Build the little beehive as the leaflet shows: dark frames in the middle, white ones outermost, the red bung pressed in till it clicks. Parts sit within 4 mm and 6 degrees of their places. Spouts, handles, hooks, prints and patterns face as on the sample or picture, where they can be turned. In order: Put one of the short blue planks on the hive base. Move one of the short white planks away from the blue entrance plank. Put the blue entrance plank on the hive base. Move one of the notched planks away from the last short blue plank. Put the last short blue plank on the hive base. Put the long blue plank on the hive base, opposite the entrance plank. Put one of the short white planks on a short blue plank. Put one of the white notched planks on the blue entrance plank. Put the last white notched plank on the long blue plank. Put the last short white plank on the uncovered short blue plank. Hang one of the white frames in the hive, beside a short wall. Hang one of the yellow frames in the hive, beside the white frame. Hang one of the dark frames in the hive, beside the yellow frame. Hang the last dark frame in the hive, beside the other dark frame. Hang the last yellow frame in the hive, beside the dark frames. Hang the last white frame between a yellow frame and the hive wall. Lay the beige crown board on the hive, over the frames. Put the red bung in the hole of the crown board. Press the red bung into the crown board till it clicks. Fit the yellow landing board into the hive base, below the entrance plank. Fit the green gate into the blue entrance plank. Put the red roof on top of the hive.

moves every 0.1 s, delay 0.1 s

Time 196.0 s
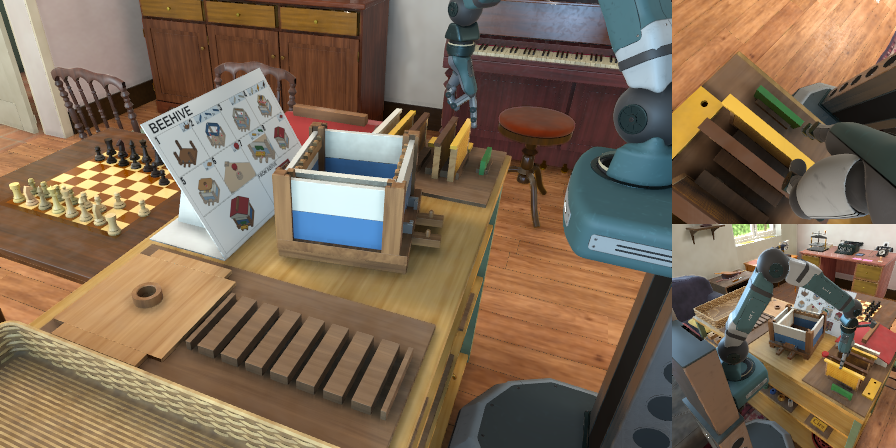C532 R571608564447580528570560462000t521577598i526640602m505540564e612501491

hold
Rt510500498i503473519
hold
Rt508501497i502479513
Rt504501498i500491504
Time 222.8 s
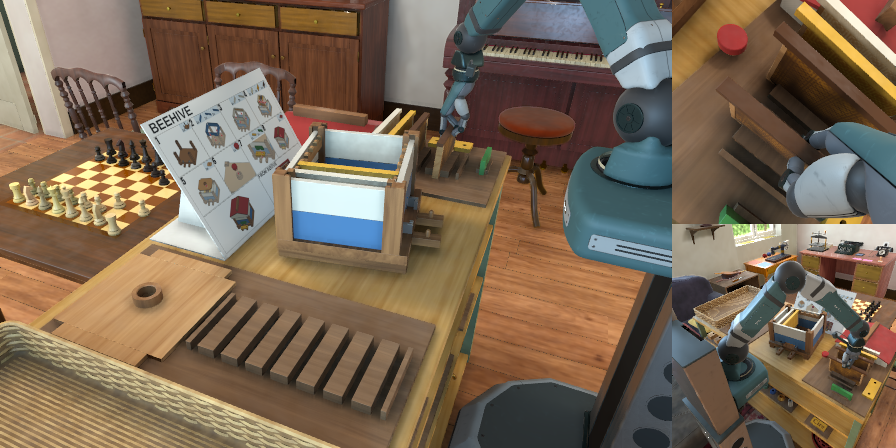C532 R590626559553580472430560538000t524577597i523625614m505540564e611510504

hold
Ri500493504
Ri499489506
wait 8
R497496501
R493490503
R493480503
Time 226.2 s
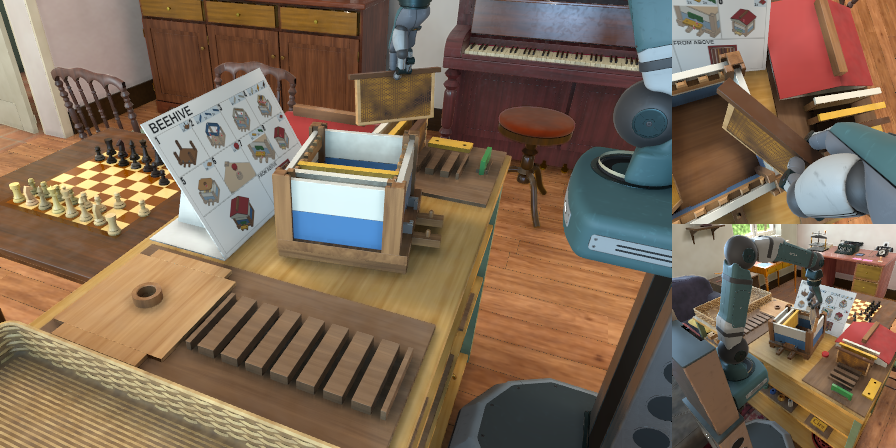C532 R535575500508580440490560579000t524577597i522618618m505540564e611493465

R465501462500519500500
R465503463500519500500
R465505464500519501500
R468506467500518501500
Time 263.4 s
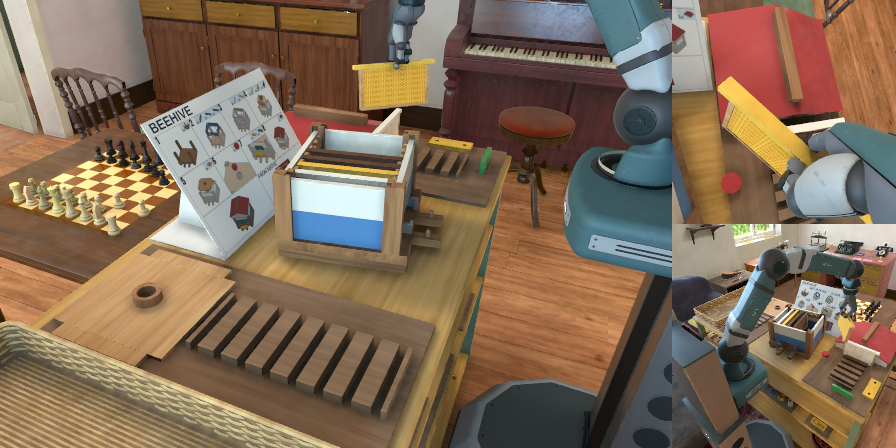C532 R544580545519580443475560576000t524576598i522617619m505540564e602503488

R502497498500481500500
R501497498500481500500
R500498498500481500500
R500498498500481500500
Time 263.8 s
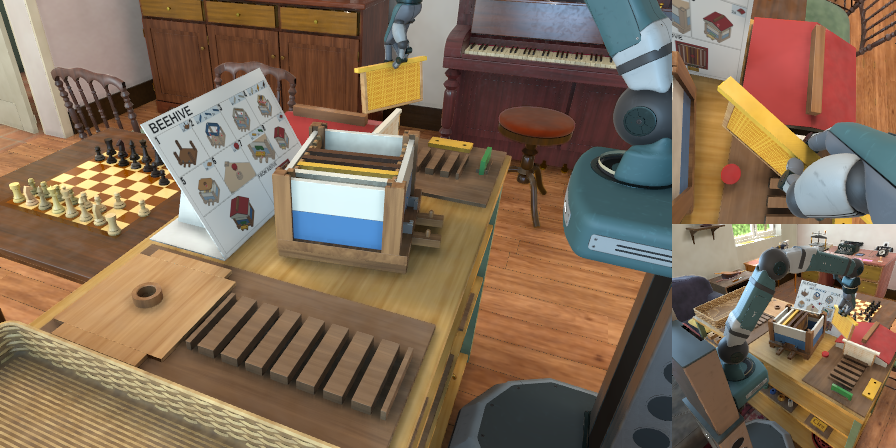C532 R545579544534580450455560566000t524576598i522617619m505540564e601503488

R501497499500481500500
R501497499501481501500
R500497499501480501500
R499497499500480500500
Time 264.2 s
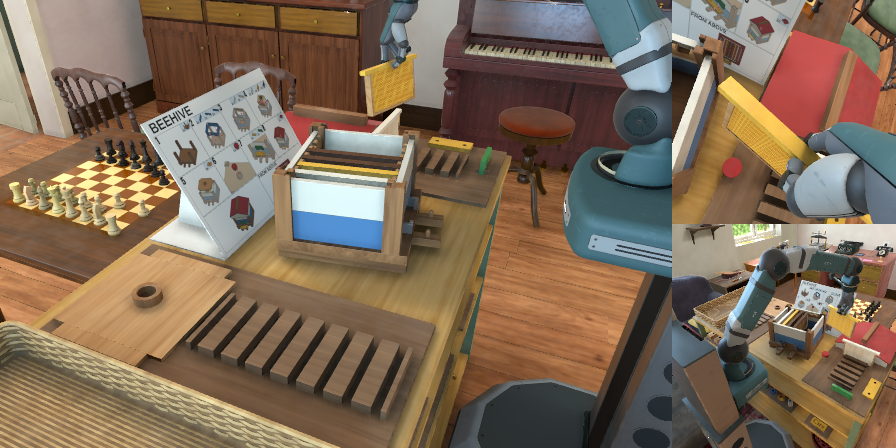C532 R546579544546580462438560551000t524576598i522617619m505540564e601503487

R498497499500481500500
R498497500500481500500
R498497499500481500500
R498497499500481500500
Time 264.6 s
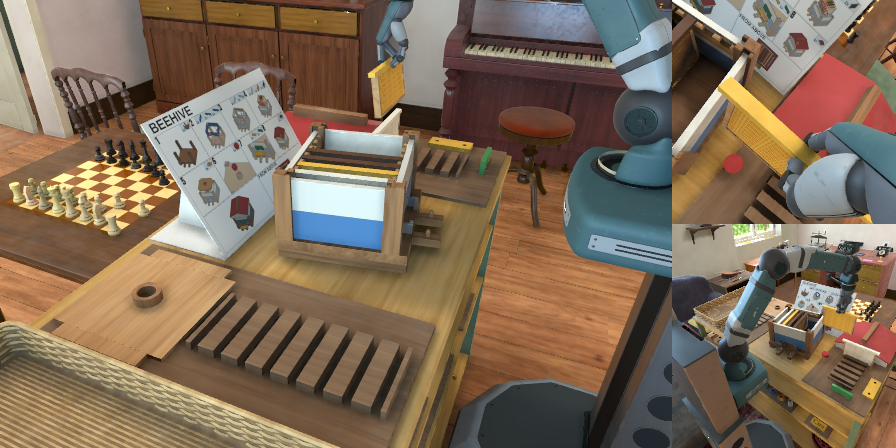C532 R546578544555580475427560533000t524576598i522617619m505540564e600504487

R497497500500481500500
R496497500500480500500
R496497499500480500500
R496497499500481500500
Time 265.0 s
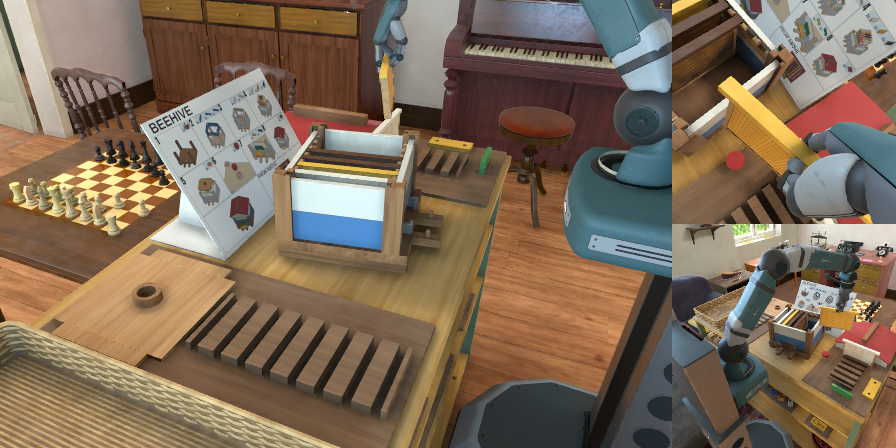C532 R545577545560580492421560511000t524576598i522617619m505540564e599504487

R496498499500482500500
R497499500500489500500
R499499500
hold
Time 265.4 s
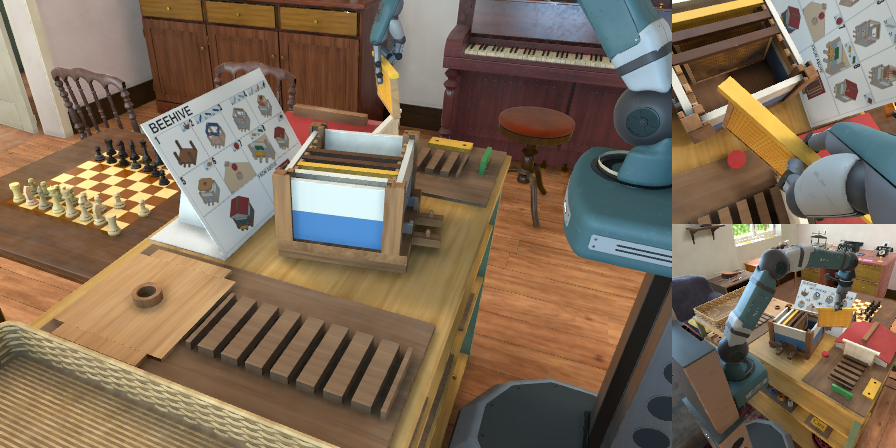C532 R543576545560580506421560491000t524576598i522617619m505540564e598505487

R500499500500500501500
hold
R500499499500499500500
R498498498500492500500
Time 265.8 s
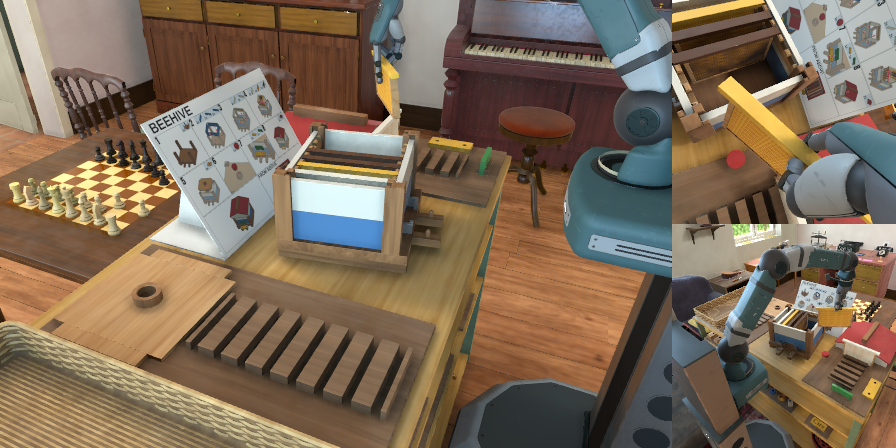C532 R543576545560580507421560491000t524576598i522617619m505540564e598505487

R495498497500487500500
R494498490500493500500
R494498483500504500500
R495498480500513501500
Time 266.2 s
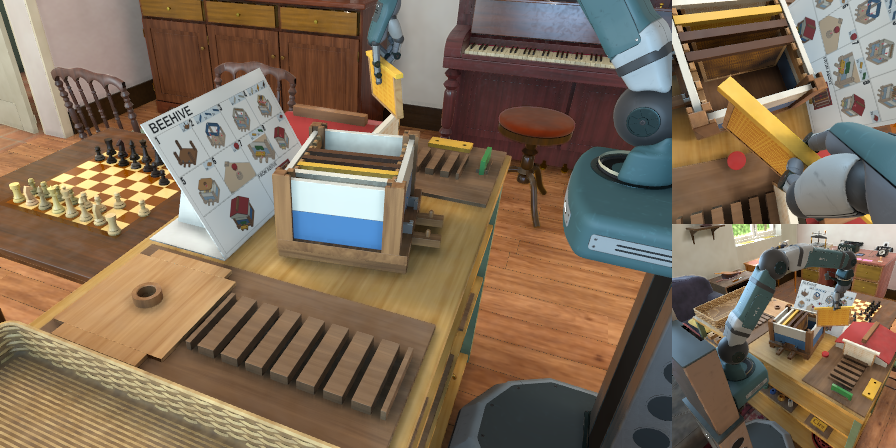C532 R541575543559580513422560483000t524576598i522617619m505540564e597504485

R496498482500518501500
R497499484500520500500
R497500484500520500500
R497499483500519500500
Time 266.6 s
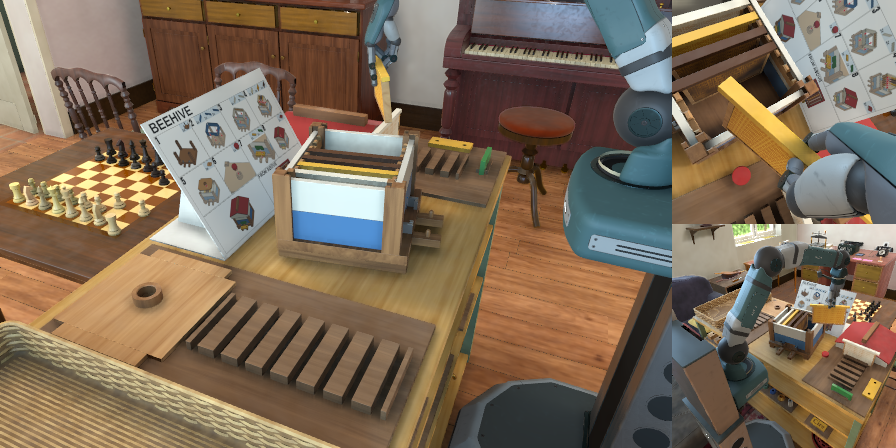C532 R539575534560580497420560504000t524576598i522617619m505540564e599502482

R496499483500519500500
R496499483500520501500
R495499483500520501500
R495499483500519500500
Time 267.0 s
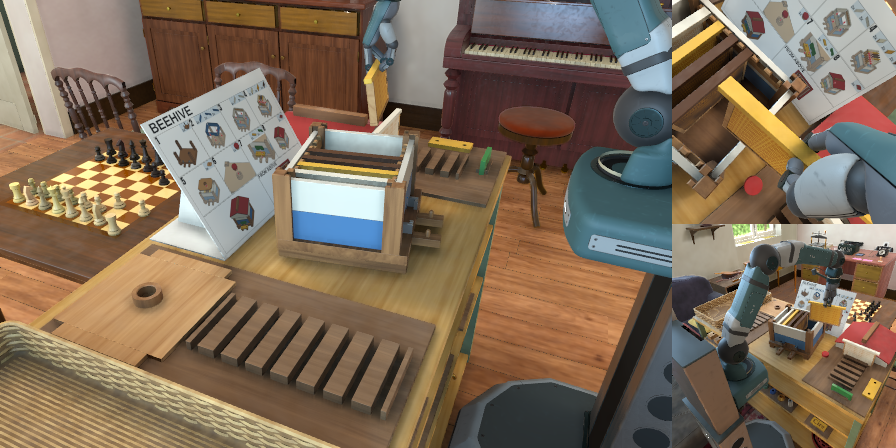C532 R537575527556580480424560527000t524576598i522617619m505540564e600500478

R494500484500519500500
R494500484500520501500
R494499483500520501500
R493499483500519500500
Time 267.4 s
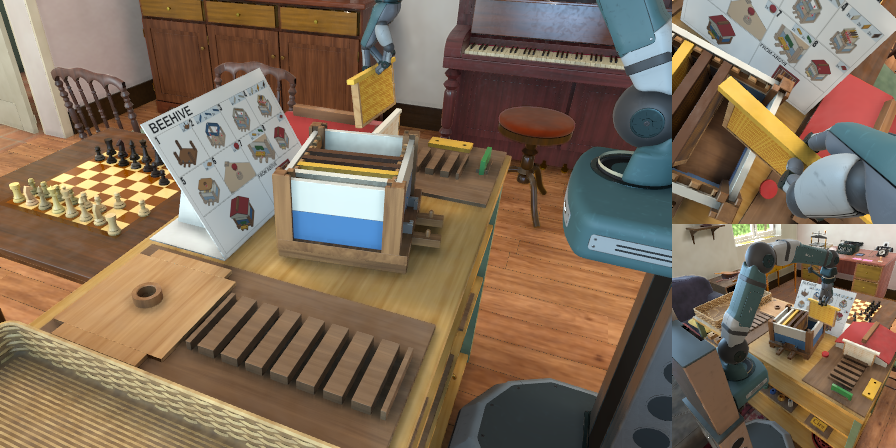C532 R535575519548580465435560547000t524576598i522617619m505540564e601498475

R492499484500519500500
R493499484500519500500
R493499484500520501500
R492499485500520501500
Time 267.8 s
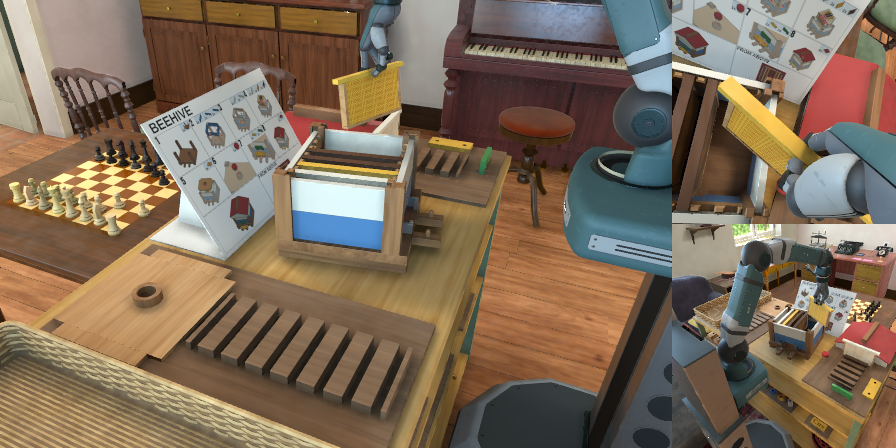C532 R531575512538580454449560561000t524576598i522617619m505540564e602498473

R491500485500519501500
R491499486500519500500
R491499485500520500500
R490500486500520500500
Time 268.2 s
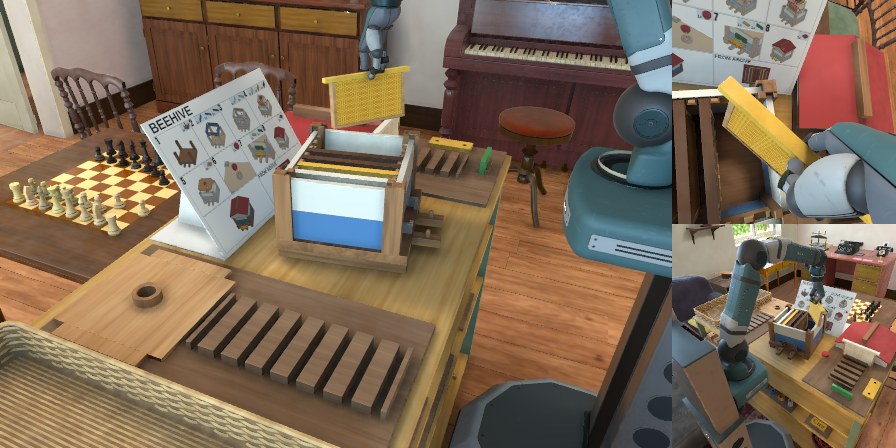C532 R526575505521580444471560575000t524576598i522617619m505540564e602496470

R490500486500519501500
R490499486500519501500
R491499487500520500500
R490500488500520500500
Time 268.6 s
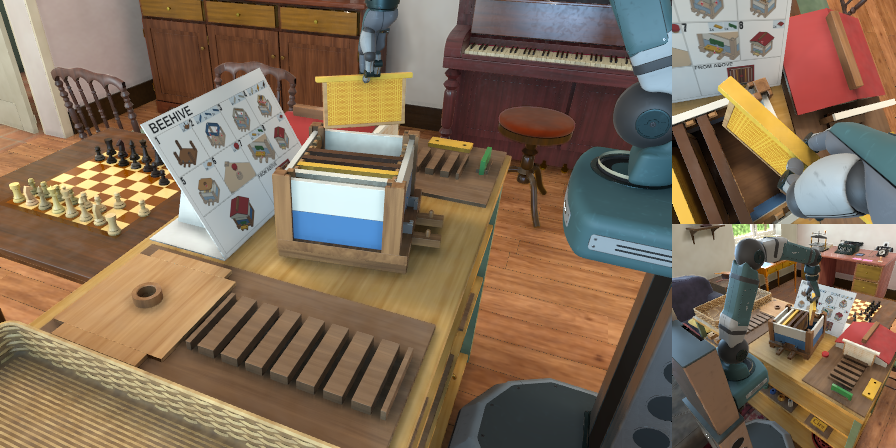C532 R522575499506580441490560580000t524576598i522617619m505540564e602496468

R490502488500519500500
R490505488500519501500
R491507489500518501500
R493510492500513500500
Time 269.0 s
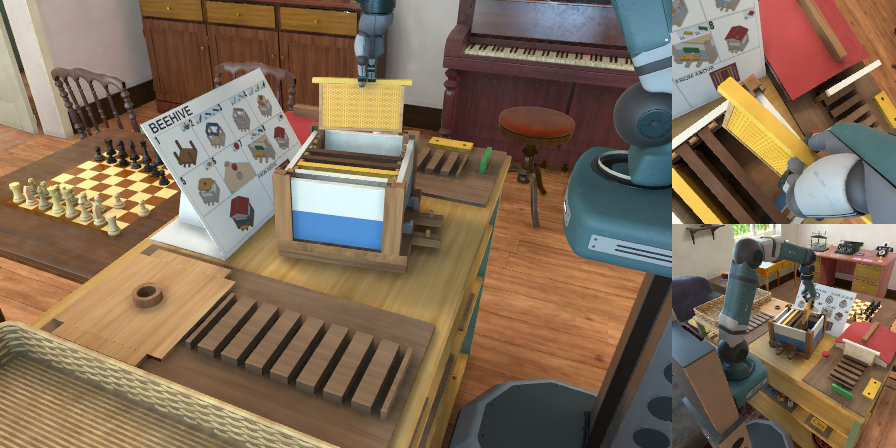C532 R516577494487580442516560578000t524576598i522617619m505540564e601496466

R496511496500508500500
R498507499
R500502500
hold
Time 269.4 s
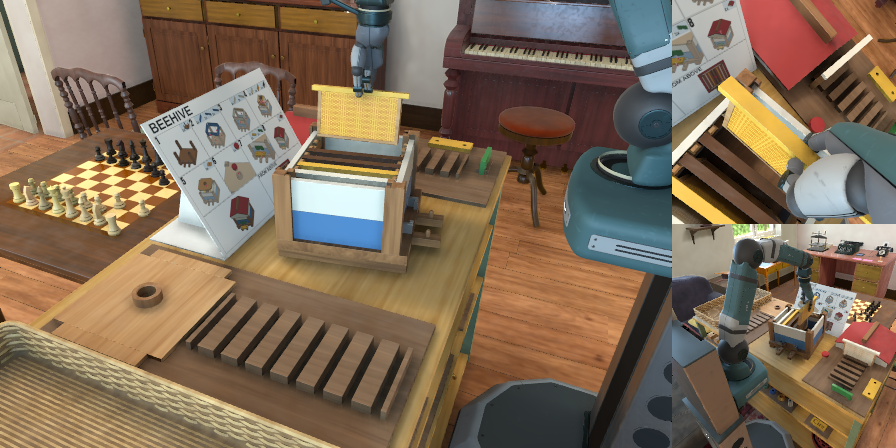C532 R514580492481580443524560576000t524576598i522617619m505540564e600497466

hold
R502508500500498500500
R503517499501496500500
R501526497
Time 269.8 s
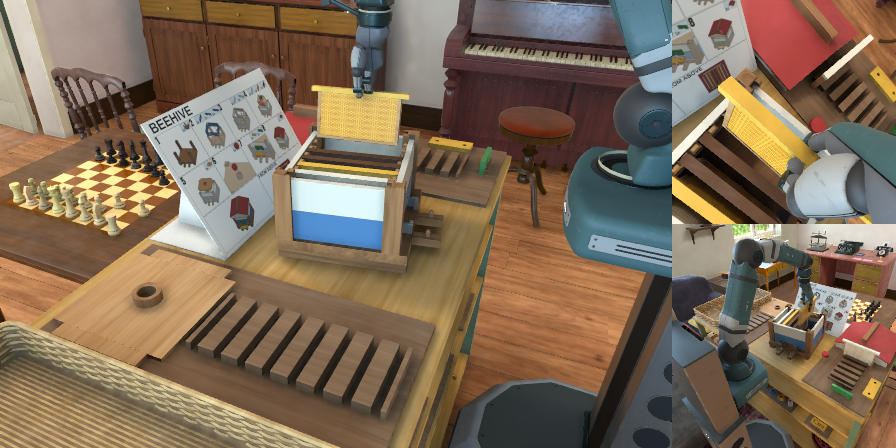C532 R515583492482580443523560577000t524576598i522617619m505540564e600497466

R499532496
R499535495
R499534494
R499531495
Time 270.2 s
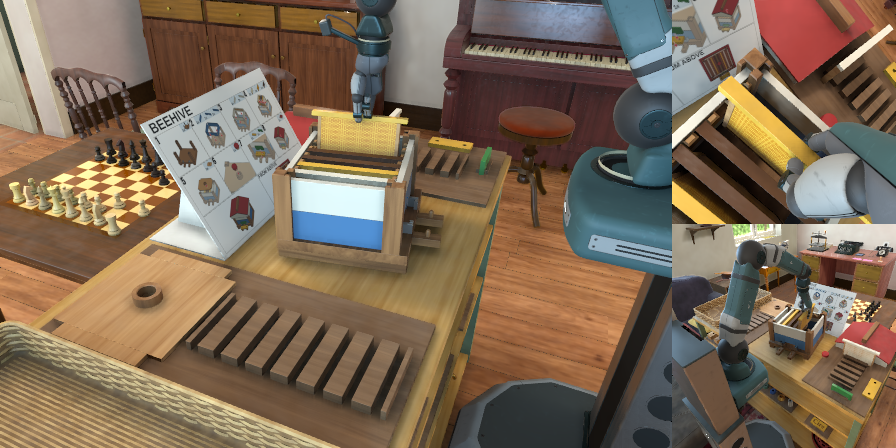C532 R515597490483580442521560577000t524576598i522617619m505540564e595499467

R499527496
R500520498
R500514500
R500510501
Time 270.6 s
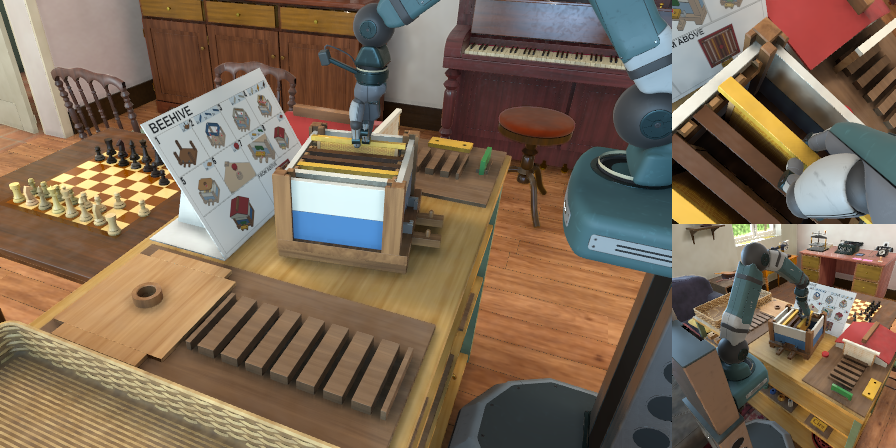C532 R514607488483580442521560577000t524576598i522617619m505540564e592501468

R500508500
R501504500
hold
hold
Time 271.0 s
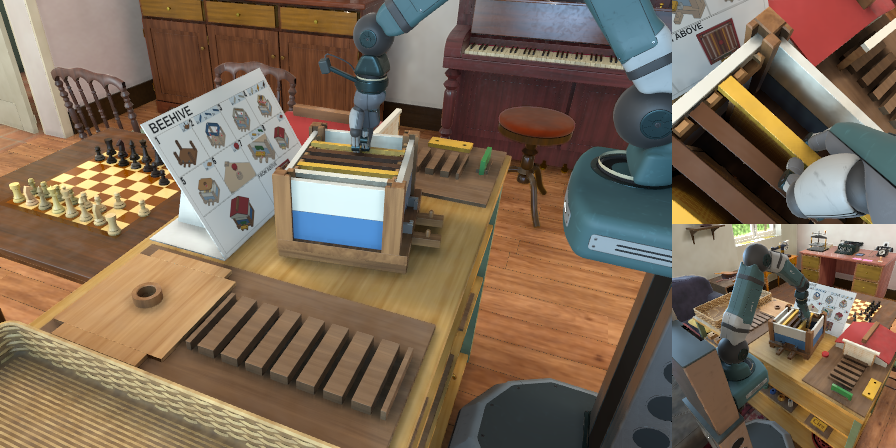C532 R514610489482580443521560577000t524576598i522618619m505540564e590502469

hold
Rt501500500i502512492
Rt500500499i503509494
Rt499500500i504508494
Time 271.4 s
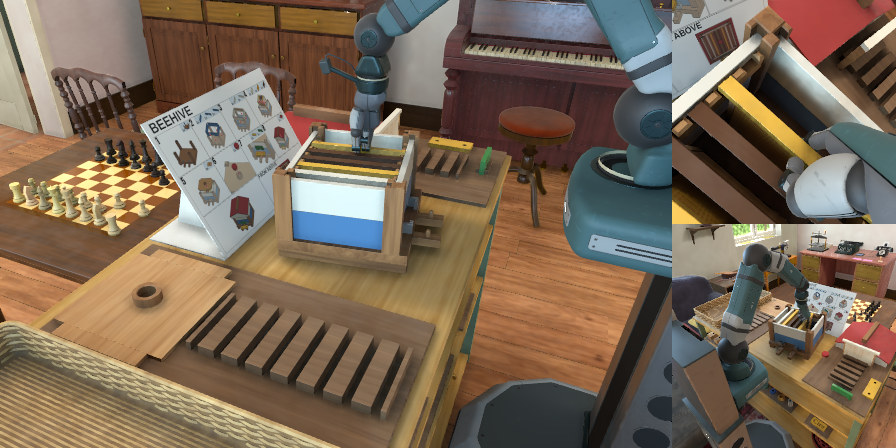C532 R514610489482580443521560577000t525576597i524626614m505540564e590502469

R500501500500500500500t499500500i502509492
Ri501512489
R500500500i500511490
Ri500506495
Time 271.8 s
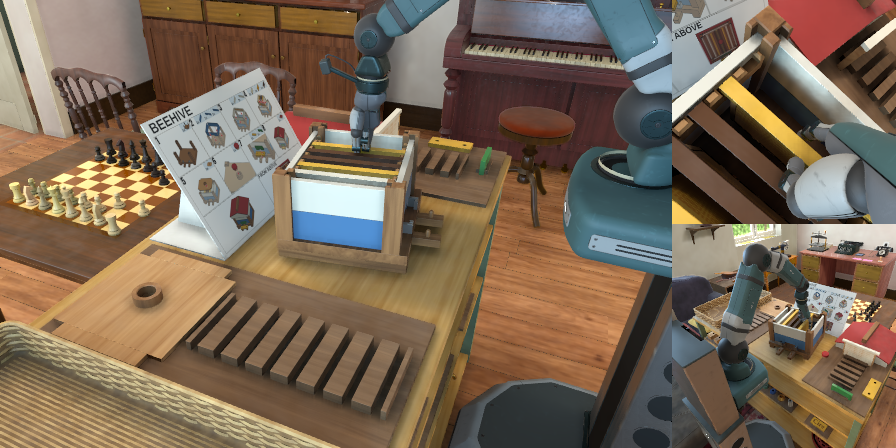C532 R514610489482580443521560577000t524576597i526638603m505540564e590502469

hold
hold
R499491498
R499481498
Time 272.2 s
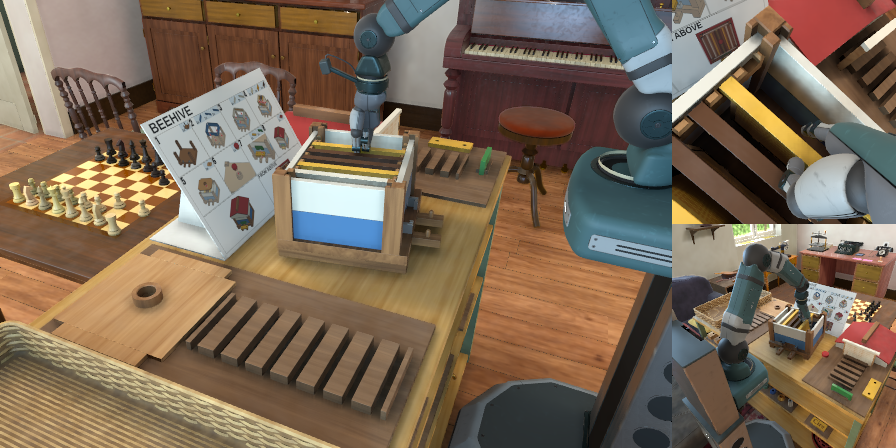C532 R514609488482580443521560577000t524576597i526640601m505540564e591502468

R500471505500504500500
R501466514500509500500
R501470523500514500500
R502479528500517500500
